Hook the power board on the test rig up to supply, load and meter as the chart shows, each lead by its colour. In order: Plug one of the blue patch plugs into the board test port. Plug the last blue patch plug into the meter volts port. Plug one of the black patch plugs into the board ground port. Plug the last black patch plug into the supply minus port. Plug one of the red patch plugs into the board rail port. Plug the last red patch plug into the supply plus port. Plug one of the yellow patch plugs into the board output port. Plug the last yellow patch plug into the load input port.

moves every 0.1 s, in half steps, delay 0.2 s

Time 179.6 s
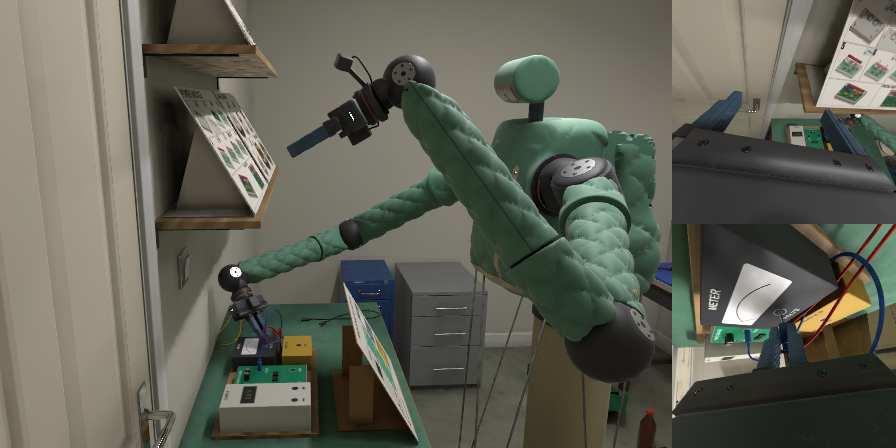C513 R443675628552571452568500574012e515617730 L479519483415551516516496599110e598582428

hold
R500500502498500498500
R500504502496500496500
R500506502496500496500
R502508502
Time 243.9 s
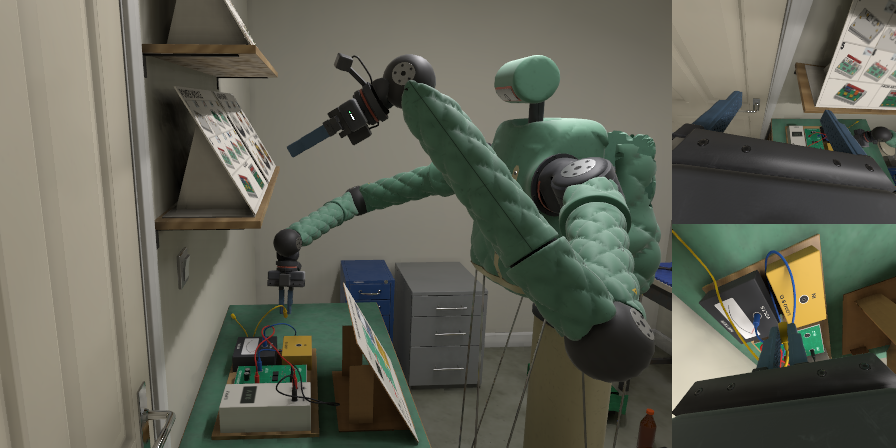C513 R461658627496595469599501489012e522593756 L479518483415551516516496599110e598583428

R533514397462510505500
R519534411458510507500e513564474
R504552438458508507500e523562483
R496564456462508507500e528560485
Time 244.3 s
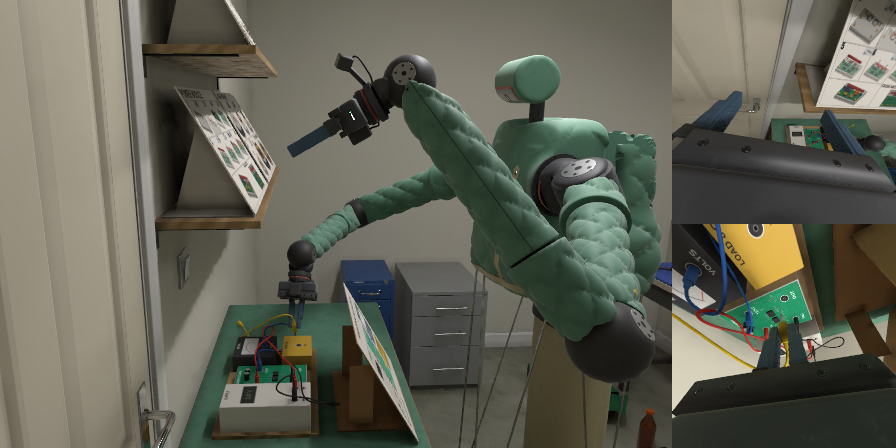C513 R468661604490583445598500482012e523605751 L479518483415550516516496599110e597583428

R495564478474506505500
R498558492486502504500
R500540500
R502526502
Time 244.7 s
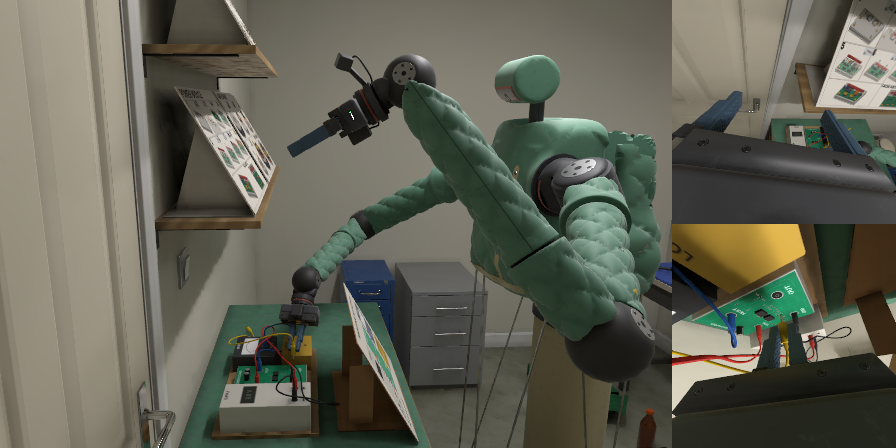C513 R467674598485570431598500479012e528614749 L479518483415550516516496599110e598583428

hold
R502502502
hold
hold
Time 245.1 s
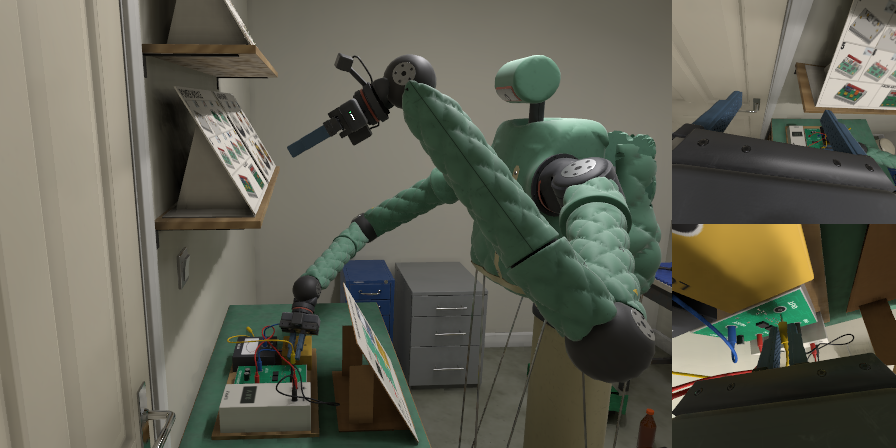C513 R467678598485570430598501479012e529616748 L479518483415550516516496599110e598583428

hold
hold
R500498504
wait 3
R502500502
R502506500
R502508500
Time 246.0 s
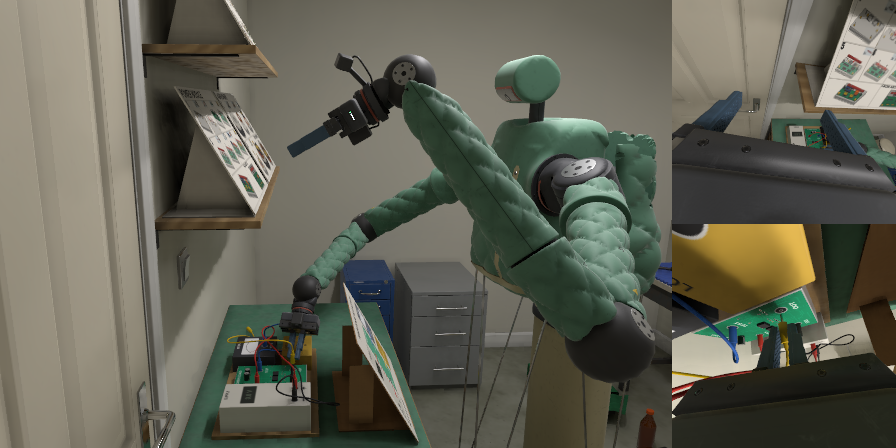C513 R467678598485570430598501479012e529616749 L479518483415550516516496599110e598583428

R502508500498500500500
R502508502
R502510502
R502512502500500500500
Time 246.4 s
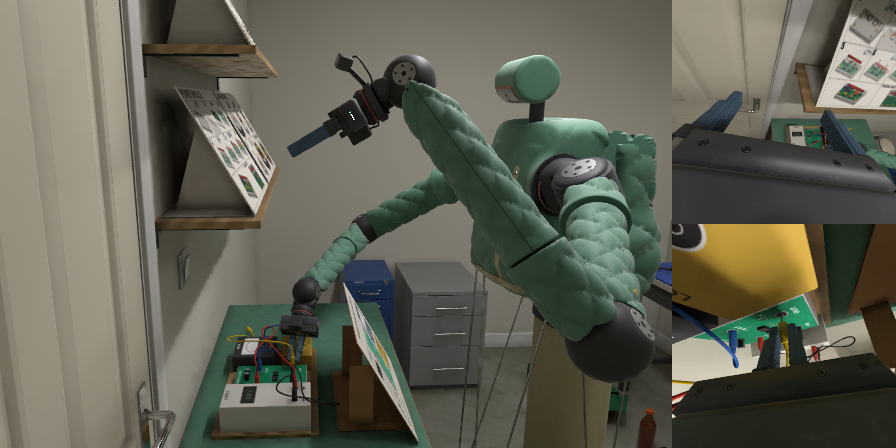C513 R467680598485569430598500479012e530617748 L479518483415550516516496599110e598582428

R502512502
R502512502
R502514502500500500500
R502516502
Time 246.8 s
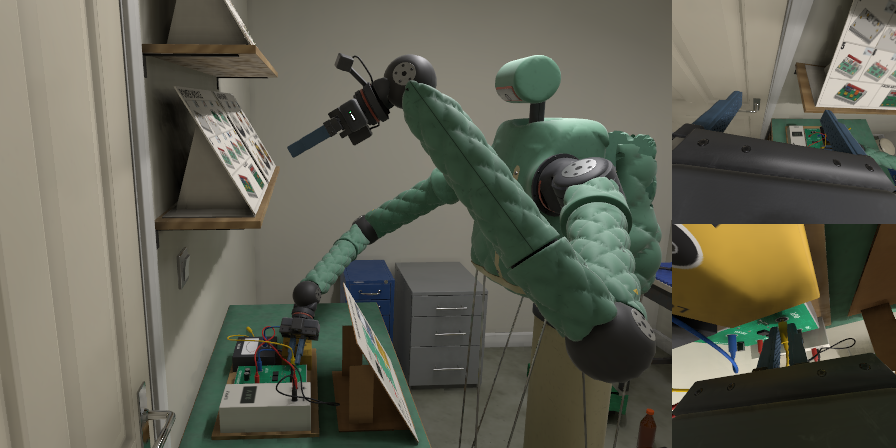C513 R467682597484569429598500479012e530618748 L479518483415550516516496599110e598583428

R502516502500502500500
hold
R502508502
R502504502
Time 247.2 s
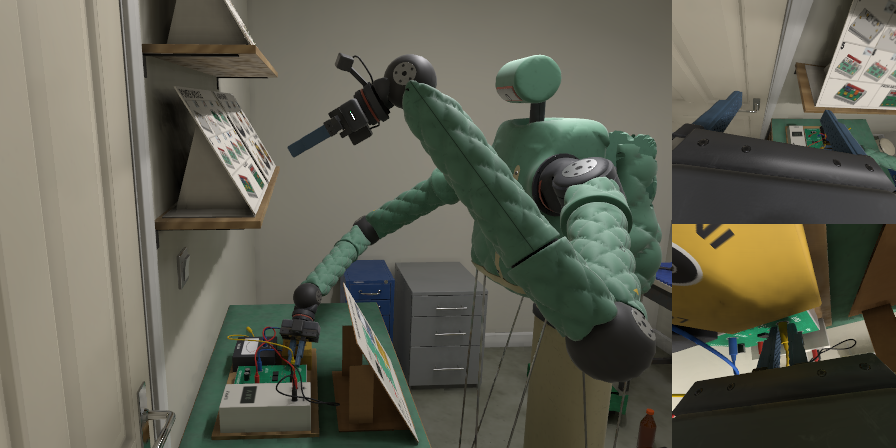C513 R467683597484568428598501478012e531619748 L479518483415550516516496599110e597583428

R502500502
R502498502
R502496502
hold
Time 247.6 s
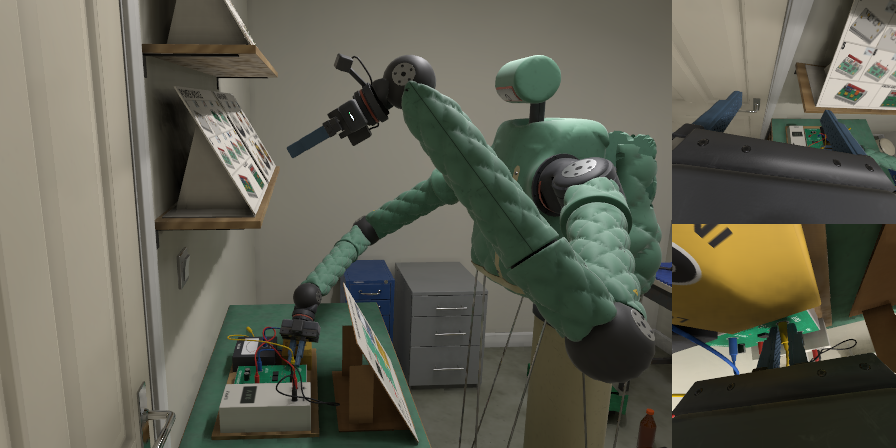C513 R467683597484568429598500478012e530619748 L479519483415551516516496599110e597583428

hold
hold
R502496502500498500518
hold
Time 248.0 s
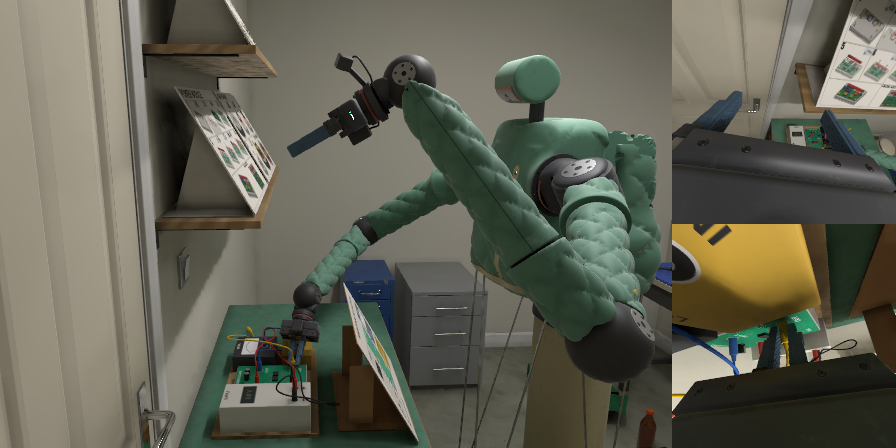C513 R467683597484569429598500478012e530619748 L479518483415550516516496599110e598583428

hold
hold
hold
hold
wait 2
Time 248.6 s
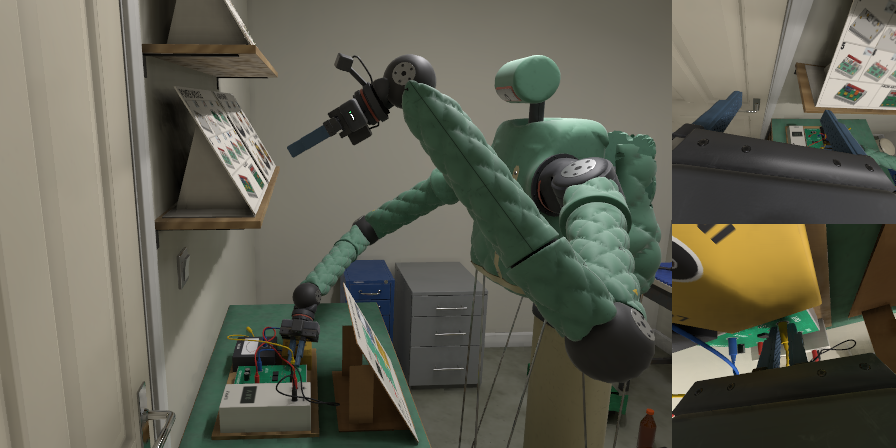C513 R467683597484569429598500479017e530618748 L479518483415550516516496599110e598582428

R502492504
R502482508
R503462516502500500500
R505442526506500500500
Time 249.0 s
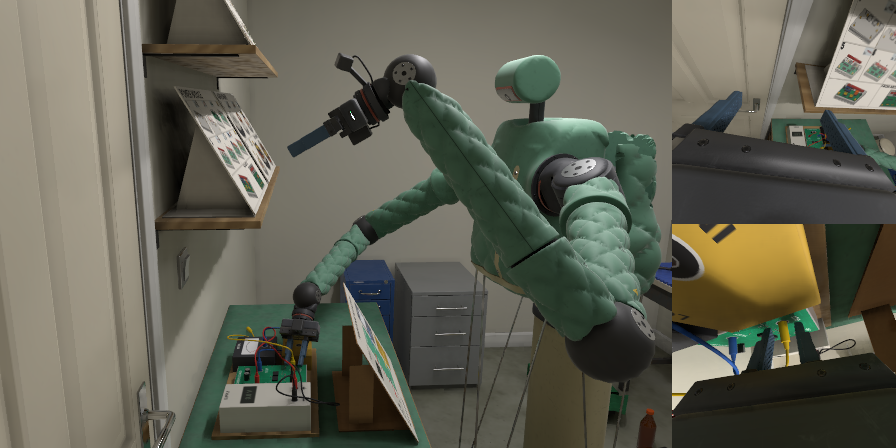C513 R467682598484569429598500479030e530617749 L479518483415550516516496599110e598583428

R501426534514498498500
R495418538526494493500
R486420545538490493500
R476434555546486492500
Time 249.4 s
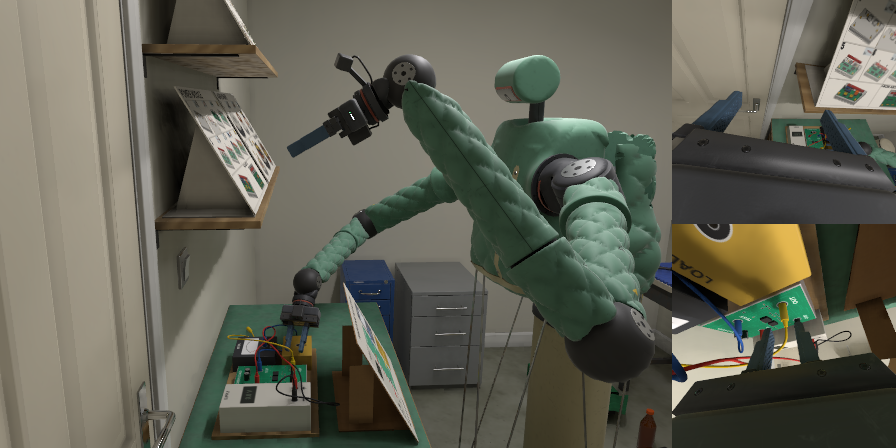C513 R467670604486574434598501480030e528608753 L479518483415550516516496599110e598583428

R464460571548484494500
R453478588548482494500e455446482
R449494600548480496500
R447498602550480498500
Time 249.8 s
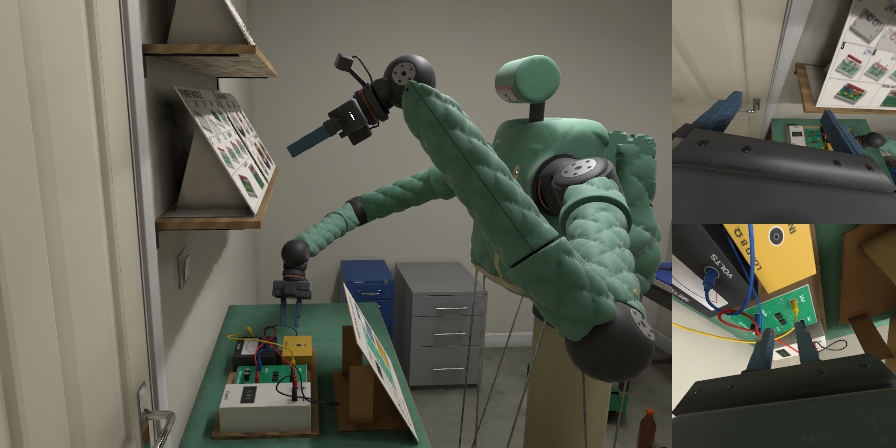C513 R461658617495592460599501490030e519596752 L479519483415551516516496599110e597582428

R445500602550480500500
R443498602550480500500
R443498602548482502500
R442496604550480506500e469472475
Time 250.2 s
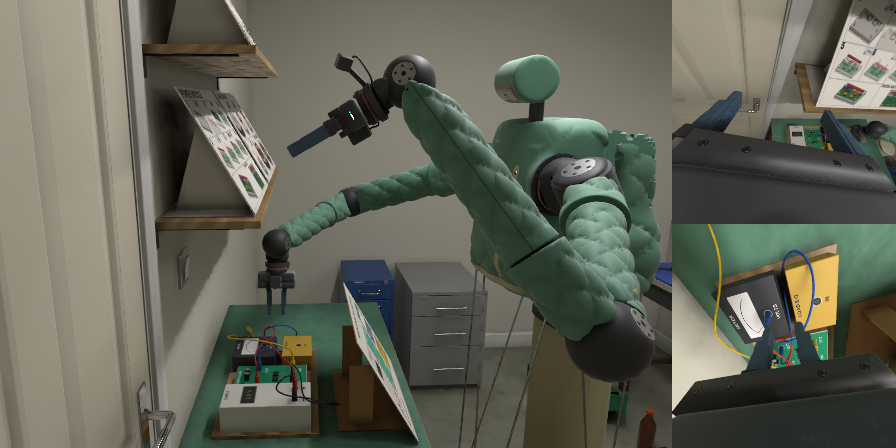C513 R449658638500600493600501505030e514588749 L479518483415550516516496599110e598582428

R441502600548480508500e471474475
R445510592546482508500
R455528578542484509500
R462550563538484511500
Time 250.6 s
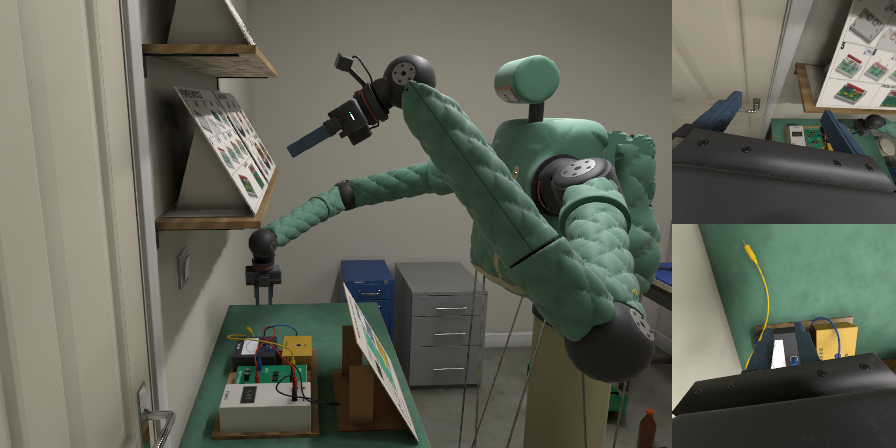C513 R437659659494596527598500519030e510582747 L479518483415550516516496599110e598582428

R468568553534486511500
R474576547532488509500
R474580545530488511500
R475576543528488511500e480530455
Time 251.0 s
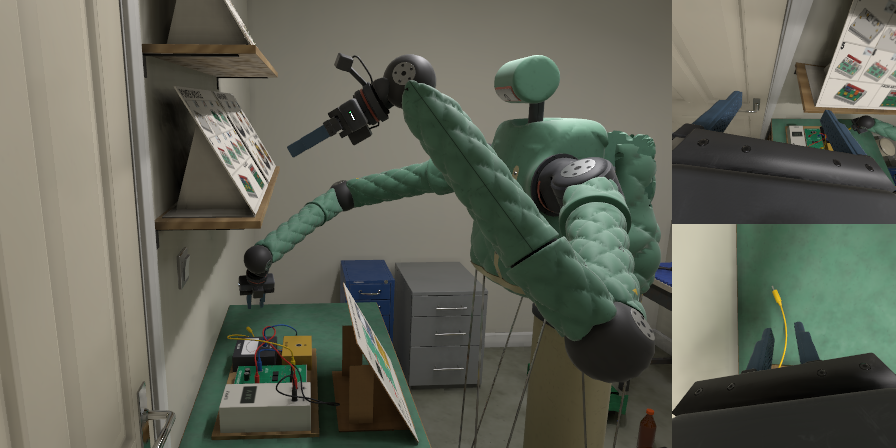C513 R429670672485585550596500529030e507586742 L479518483415550516516496599110e598582428

R479564535524490509500
R487542524518492507500
R494526514510496506500
R498508506504498502500
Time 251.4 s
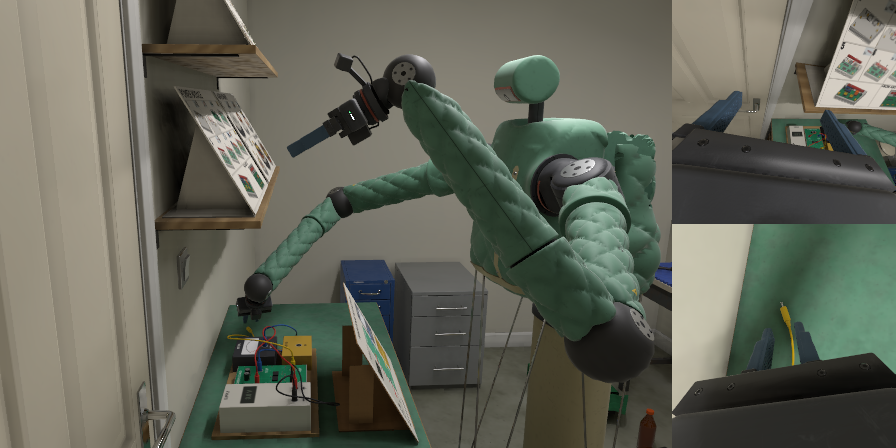C513 R423685680476573564593500536030e505590737 L479518483415551516516496599110e598582428

hold
hold
hold
R500508514500494500500
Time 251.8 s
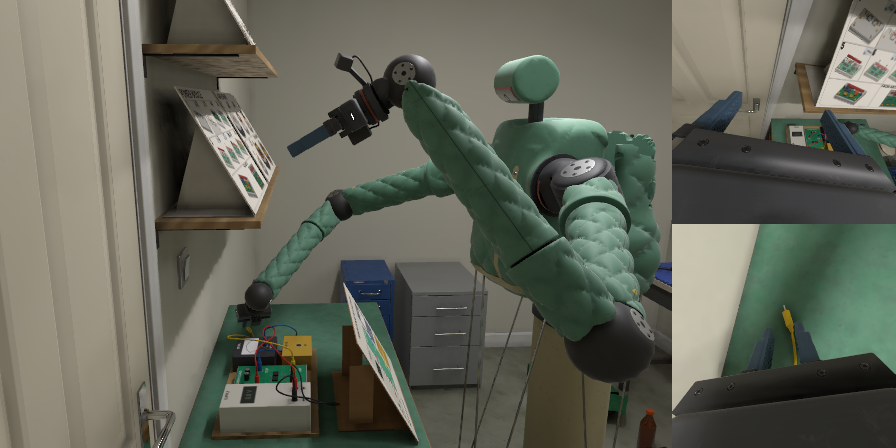C513 R423687681474571566593500537030e505591736 L479518483415550516516496599110e598582428

R497516526500490500500
R497522536500488500500
R495522536500488502500
R497522528500490502500
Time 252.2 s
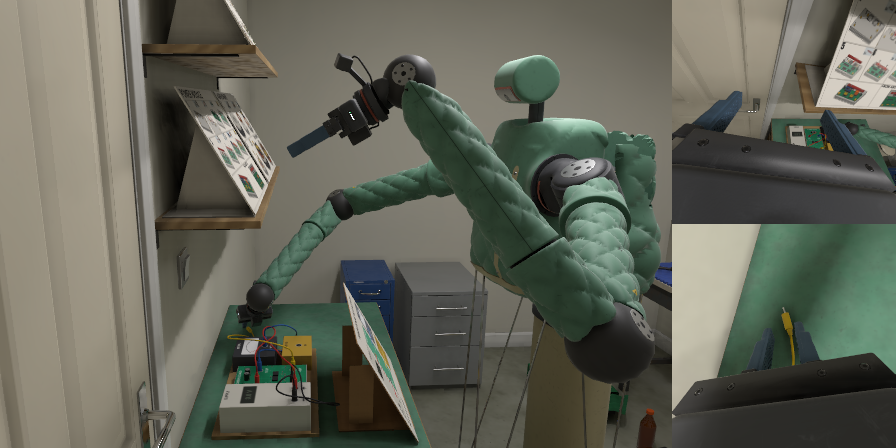C513 R422690684471571565591500541030e507591739 L479519483415550516516496599110e598583428

R498520514
R500516504
R500514502
hold
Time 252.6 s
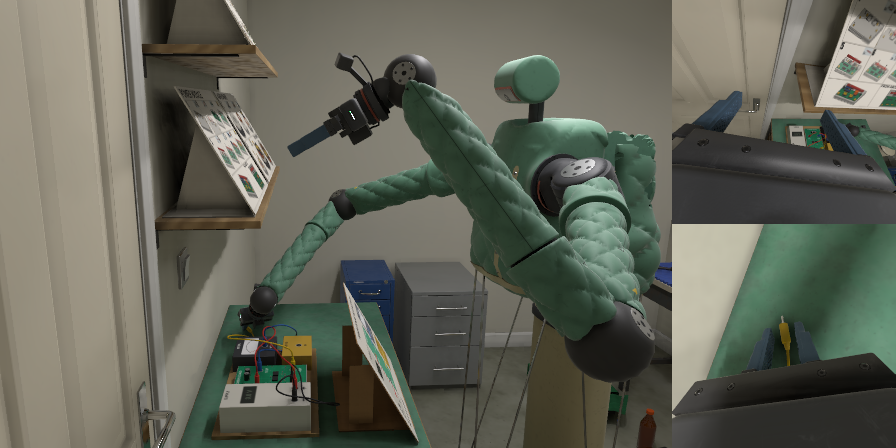C513 R421695689467570563589500546030e508592740 L479518483415550516516496599110e598583428

hold
R502500502498500500470
hold
hold
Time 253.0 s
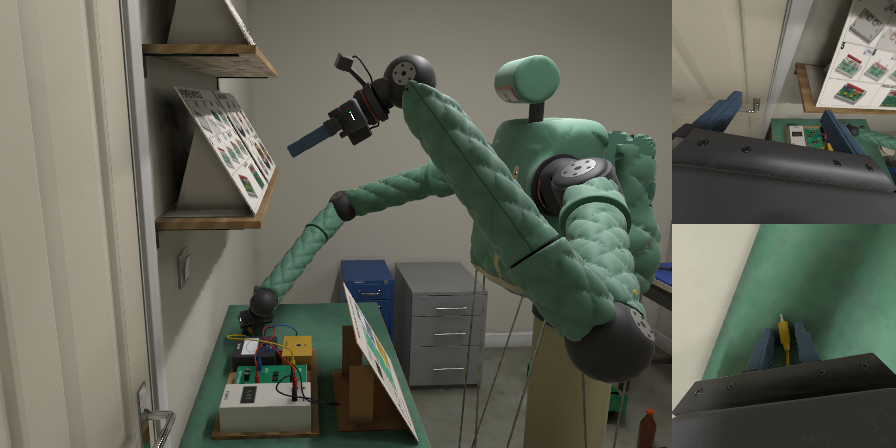C513 R421696689467570563589500546030e508593740 L479518483415550516516496599110e598583428

R498500502500500500500
hold
R500500502
hold
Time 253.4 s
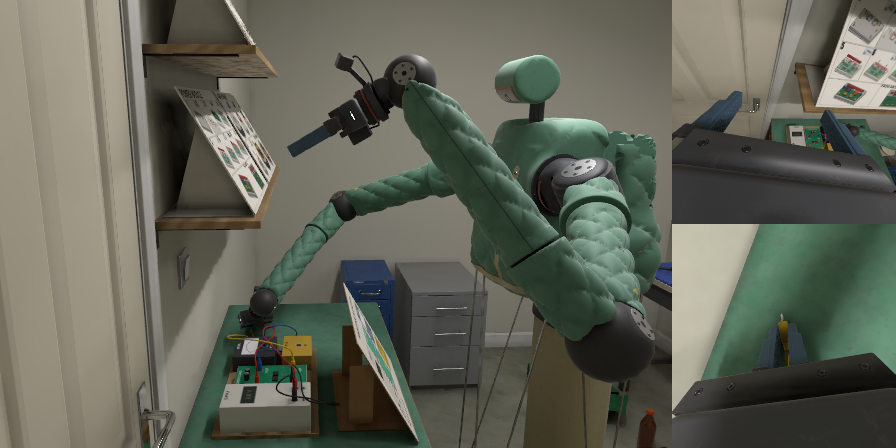C513 R421696689467570563589500546012e508593740 L479518483415550516516496599110e598583428

hold
R502486502
R504470500498500500500
R510440494492504496500e496472510
R517416483486508492500
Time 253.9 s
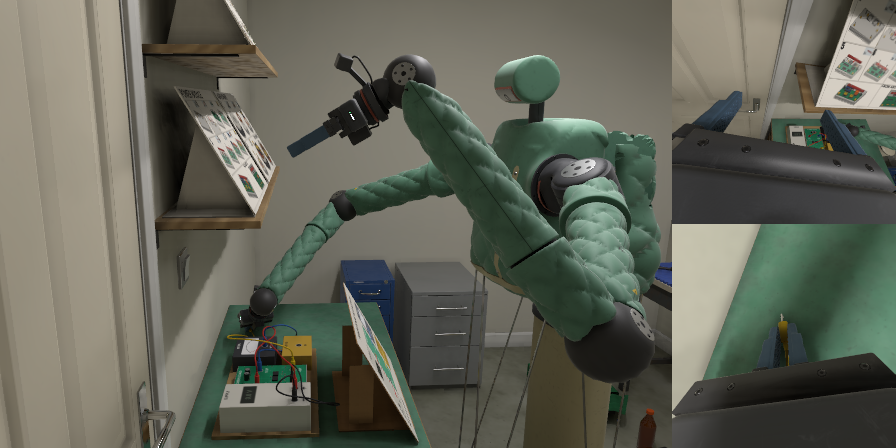C513 R421693689467571563589500546012e509591741 L479519483415551516516496599110e598583428

R525396473478512489500
R535390467472514487500
R537388463468516487500
R539396459465518485500
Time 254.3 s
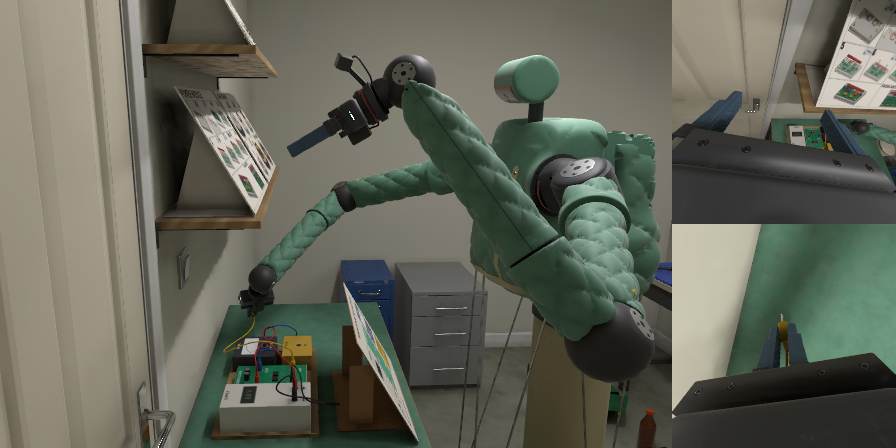C513 R426674684477581553592501539012e511582749 L479518483415550516516496599110e598582428

R544418452461518485500e509480518
R552444444459520485500e508490514
R560468432456522487500e512502514
R566490426452524490500e516514513
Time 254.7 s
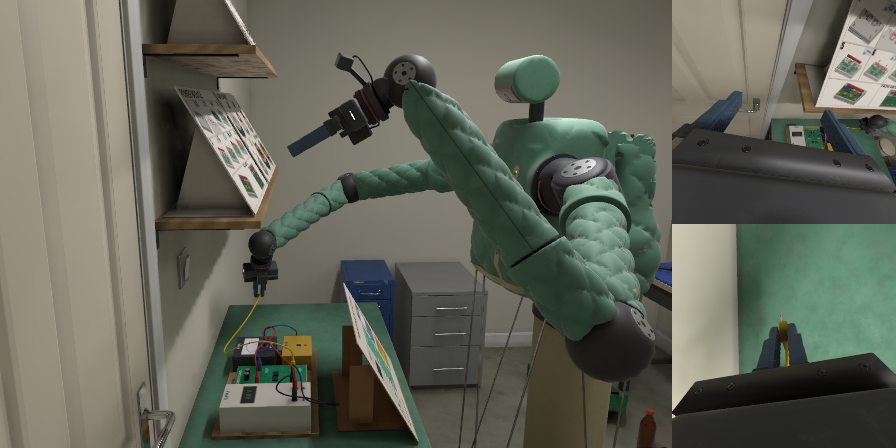C513 R435657674491595531596501527012e515577756 L479518483415550516516496599110e598583428

R567498424452524492500
R567498422450524492500
R565496422450524494500
R563496420450524498500
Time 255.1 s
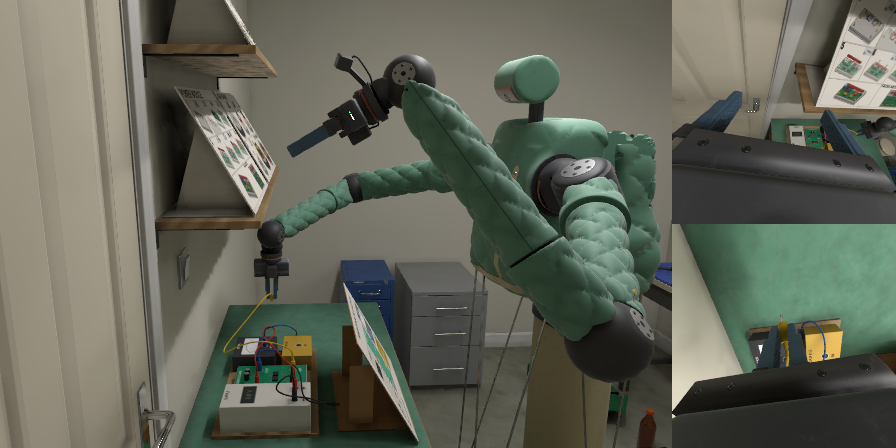C513 R449656657499600498600501509012e521580761 L479518483415550516516496599110e598582428

R561496422450524500500
R561500424448524502500
R554512430448522504500e537526523
R544528440448520506500e535530517
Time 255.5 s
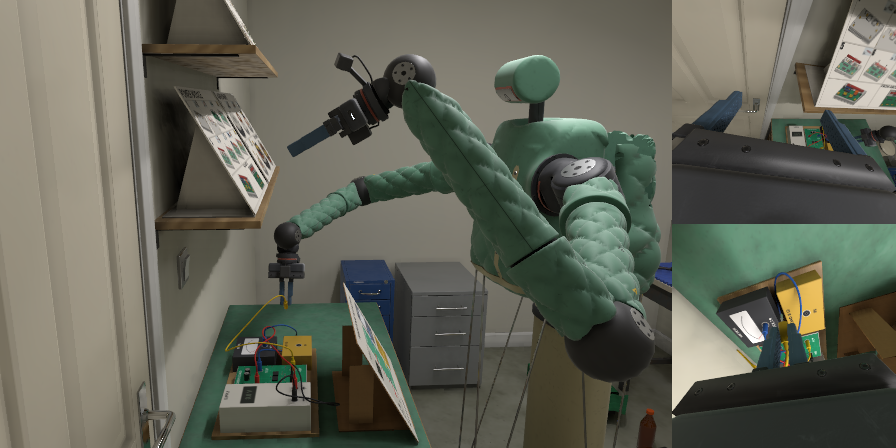C513 R461656641496593464600501491012e530584767 L479518483415550516516496599110e598583428

R532544455452514506500
R523554469460510507500
R515558481474508505500
R510554490486504502500
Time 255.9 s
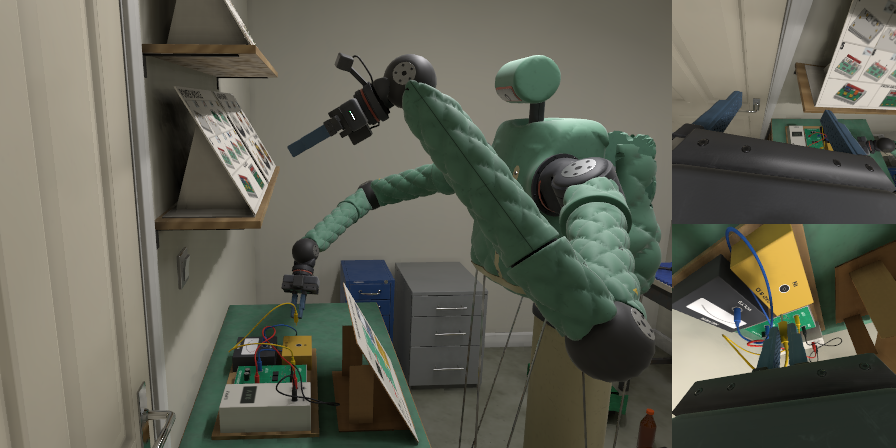C513 R468664631487576436598500480012e537590771 L479518483415550516516496599110e597583428

R504538496
R502524500
R502510500
hold
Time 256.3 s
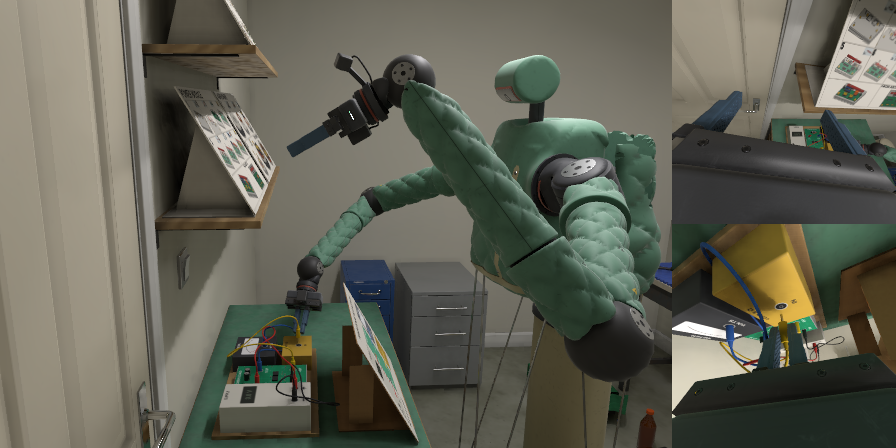C513 R469673629485572432598500479012e539594770 L479518484415551516516496599110e597583428

hold
hold
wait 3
R502498498
hold
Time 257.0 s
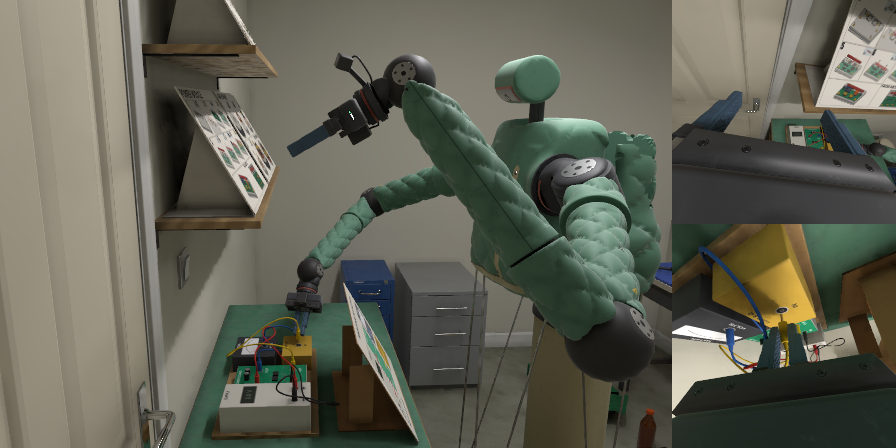C513 R469674629485572432598500479012e539595770 L479518483415551516516496599110e597583428

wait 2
R504498500
R506502500
R506506498498500502500
R504508498
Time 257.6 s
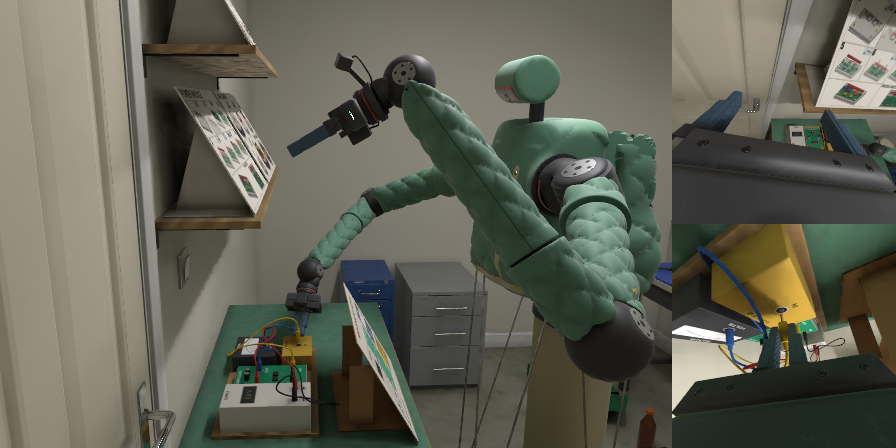C513 R469674629485572432598500479012e539595770 L479518483415551516516496599110e597583428

R502508500
R502508502
R504510500
R502510500
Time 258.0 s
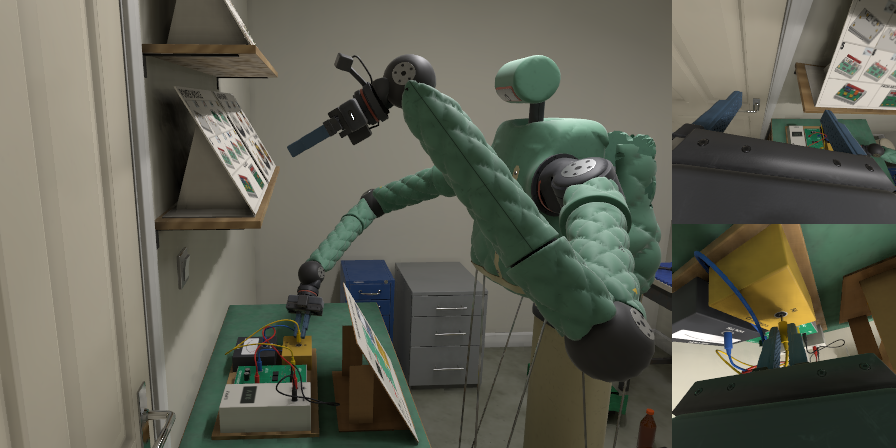C513 R469676629485571431598501479012e539596770 L479518483415550516516496599110e597583428

R502510500
R502512500
R502514500
R502516500
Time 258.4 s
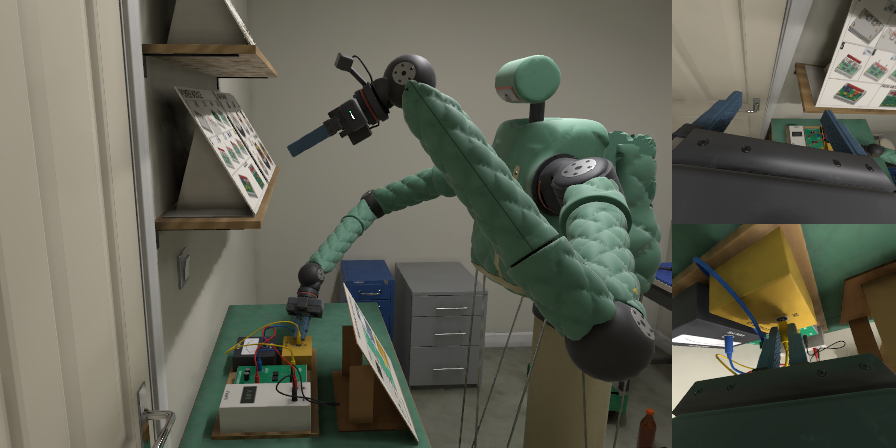C513 R469678629484571431598501479012e539597769 L479518483415550516516496599110e597583428

hold
R504506500
R504502500
R504496500
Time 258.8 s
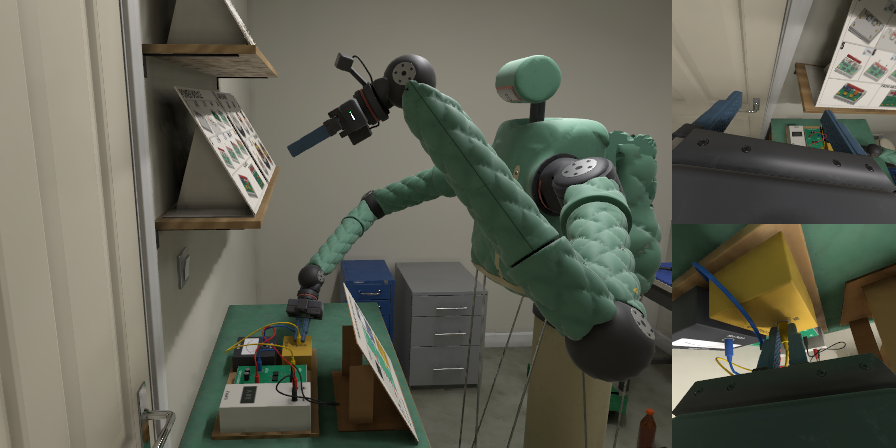C513 R469679629484570431598501479012e539597769 L479518483415550516516496599110e597583428

hold
R504494500
hold
hold
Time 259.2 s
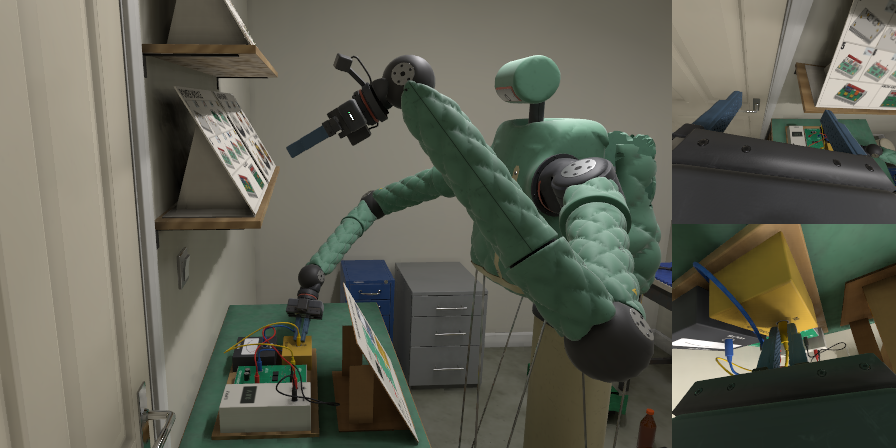C513 R469679629485571431598501478012e539597769 L479519483415551516516496599110e597583428

hold
R504496500
hold
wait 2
R502496500500500500518
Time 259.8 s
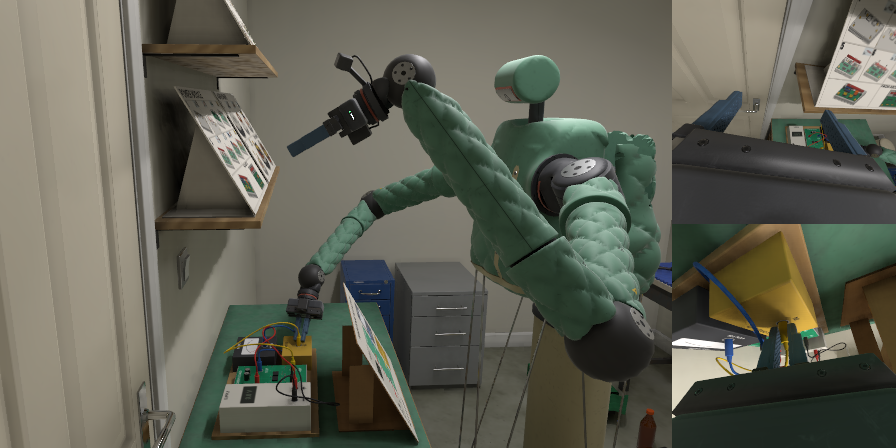C513 R469679629484571432598501478012e539597769 L479518484415551516516496599110e597583428

hold
hold
hold
R502494502
R504482506
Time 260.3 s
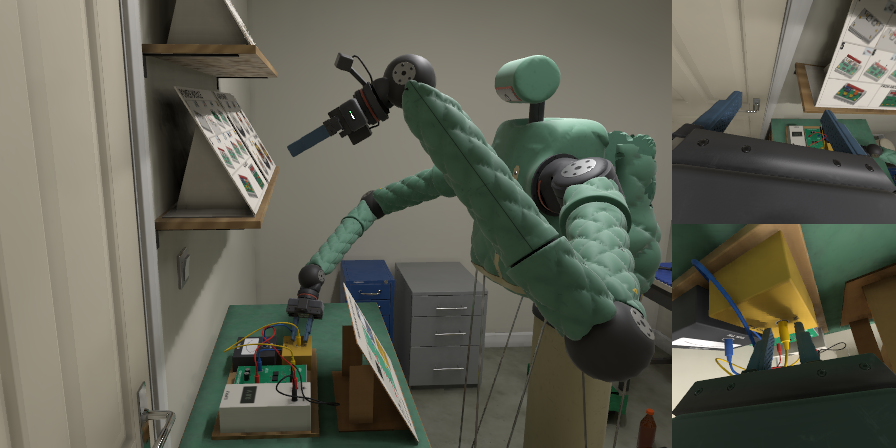C513 R469679629484571432598501478030e539597769 L479518483415550516516496599110e597583428

R506464512
R507444520502500498500
R509424524506500498500
R511408526512500498500
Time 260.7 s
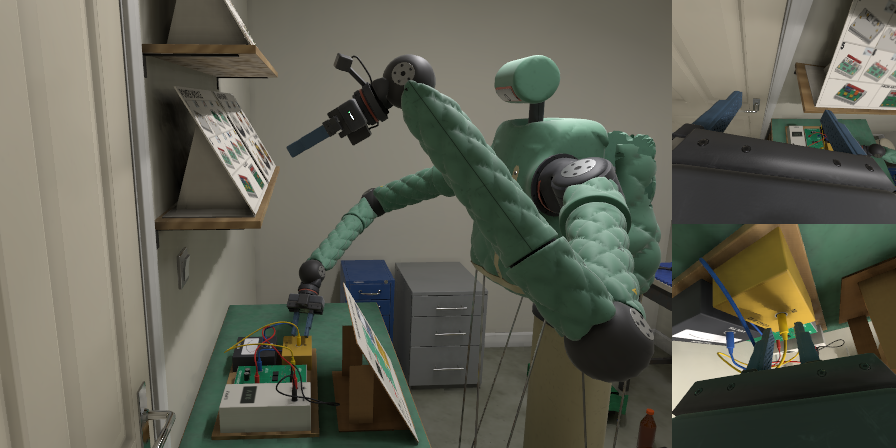C513 R470672631485572432598500478030e541593772 L479518484415551516516496599110e597583428

R513402526516500495511
R517404531520500495500
R521414539520498495532
R528422551518498495500
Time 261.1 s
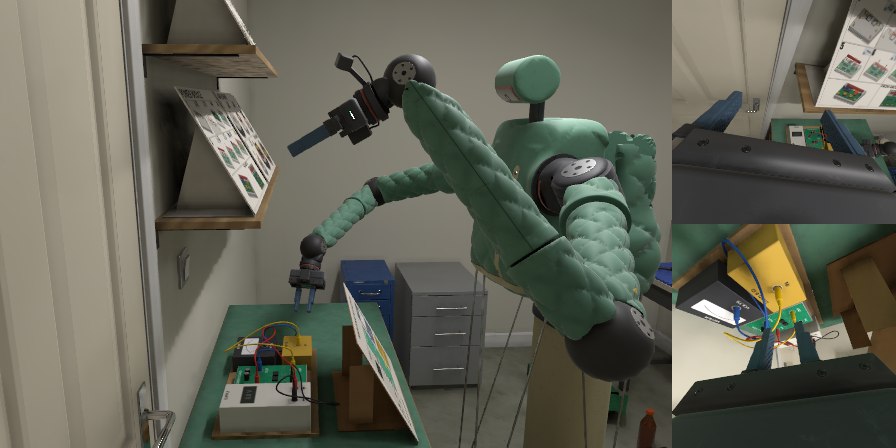C513 R472653637486579440598500478033e542583777 L479518484415550516516496599110e597583428

R532434561516500497528
R534440563514500498500
R536440563514500496520
R534442561514500496500
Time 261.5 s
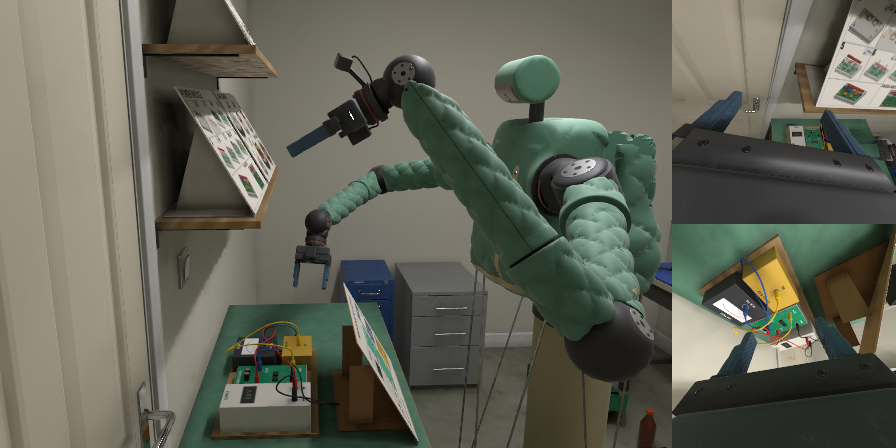C513 R478638649488586450598501478083e549571784 L479518484415550516516496599110e597583428

R530450553512500498508
R521464537510500498500
R513476522
R506488510
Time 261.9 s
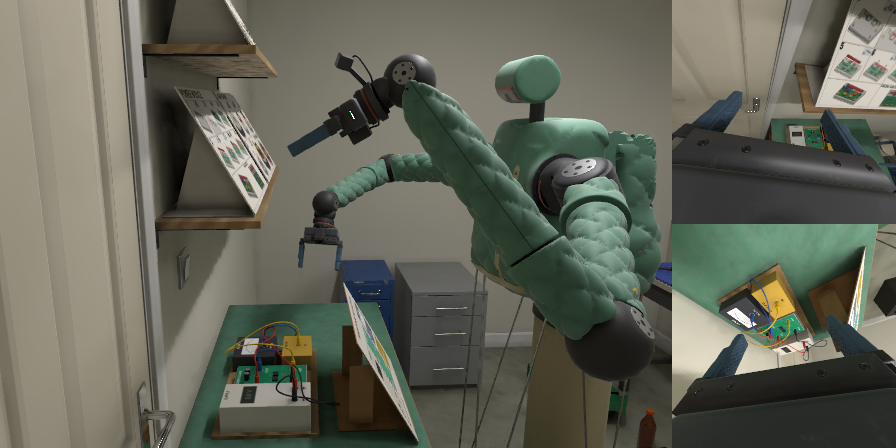C513 R485628660490590458598501478110e557562790 L479518484415550516516496599110e597583428

hold
hold
hold
hold
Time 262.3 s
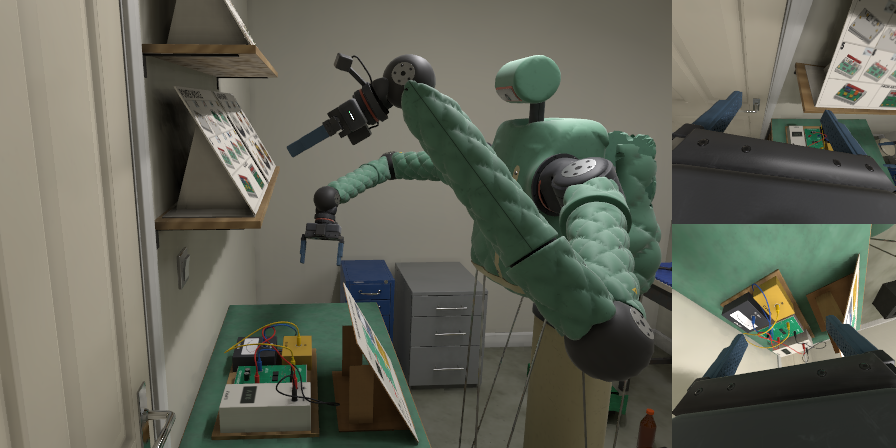C513 R485627662491591459598500478110e558561790 L479518484415551516516496599110e597583428

hold
hold
hold
hold
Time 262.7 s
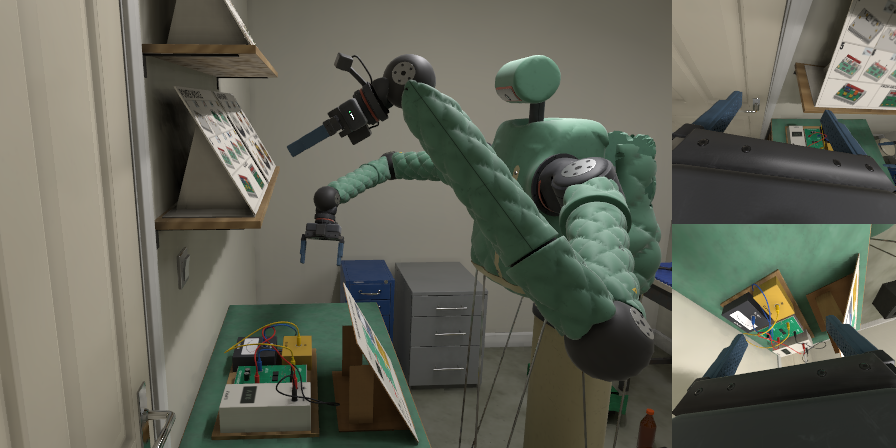C513 R485627662491591459598500478110e558561790 L479518484415550516516496599110e597583428

hold
hold
hold
hold
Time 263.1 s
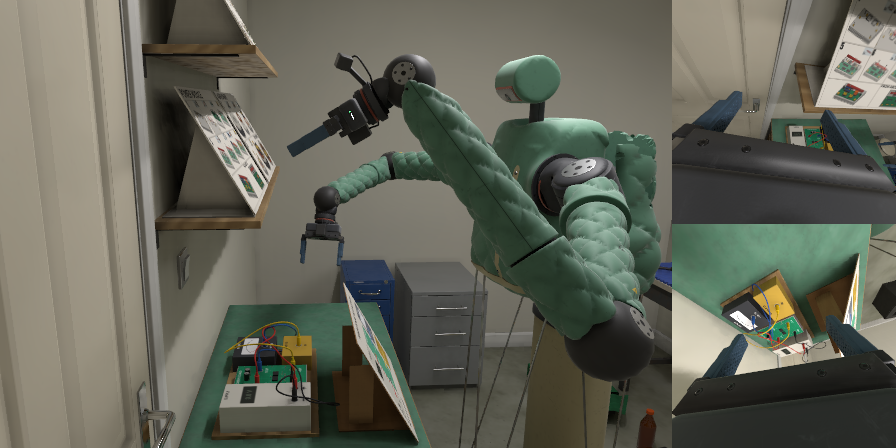C513 R485627662491591459598500478110e558561790 L479518484415551516516496599110e597583428

done
